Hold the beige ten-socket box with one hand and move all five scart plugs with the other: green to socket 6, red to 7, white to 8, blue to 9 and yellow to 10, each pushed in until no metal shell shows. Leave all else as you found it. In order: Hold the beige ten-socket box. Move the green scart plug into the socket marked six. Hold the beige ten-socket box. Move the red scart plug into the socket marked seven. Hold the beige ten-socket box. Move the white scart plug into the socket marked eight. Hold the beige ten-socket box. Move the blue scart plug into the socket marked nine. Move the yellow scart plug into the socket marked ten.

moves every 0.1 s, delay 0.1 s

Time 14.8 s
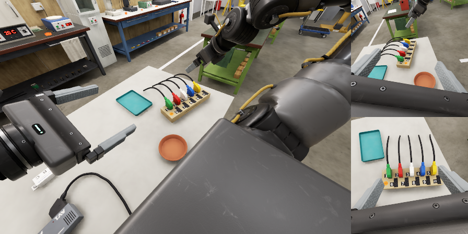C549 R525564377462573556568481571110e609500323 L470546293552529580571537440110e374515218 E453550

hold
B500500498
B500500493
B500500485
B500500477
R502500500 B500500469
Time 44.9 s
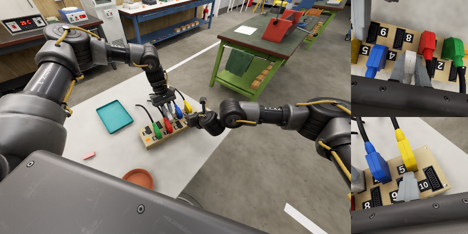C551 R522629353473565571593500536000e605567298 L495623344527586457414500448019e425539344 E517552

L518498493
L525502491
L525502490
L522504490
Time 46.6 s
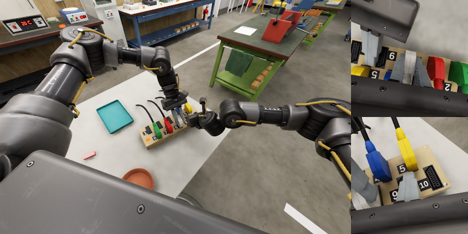C551 R522630353473565571593500536000e605567299 L508624338527586456414501448019e434542347 E517552

L500520502
L500515502
L500508502
L500502502
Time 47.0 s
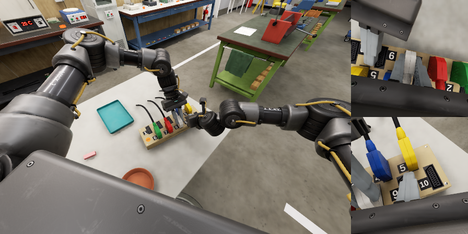C551 R522630353473565571593500536000e605567300 L508625339527586456414501448019e435543347 E517552

L500500502
hold
hold
L500500502500500500510
L500500502500500500508
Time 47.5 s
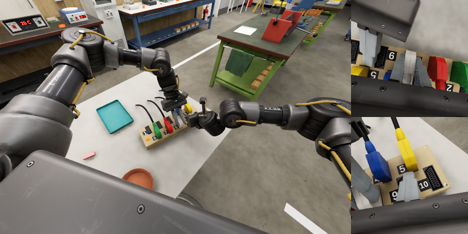C551 R522629353473565571593500536000e605567299 L508625338527586456414500448019e434543346 E517552

hold
L500501503
L501500503
L501492503
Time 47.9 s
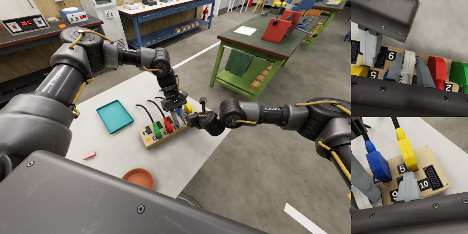C551 R522629353473565571593500536000e605567299 L508624338527586457414501448027e434542346 E517552

R502519499 L501482503
R502508499 L500474503
R503494497 L500472504
R505478491 L500480512499500500500
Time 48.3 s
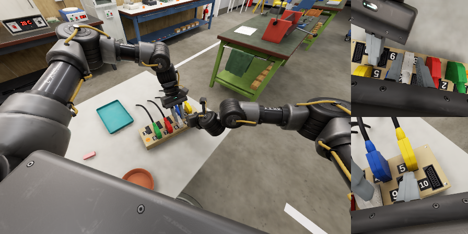C551 R522629352473566570593500536000e605566299 L508618338527586457414501448027e433538346 E517552

R504463481 L500488518
R496463471499498499500e492464507 L500494522499500500500
R483471468499496499500e479464511 L501496523
R470484470498495499500e466474513 L500497525499500500500
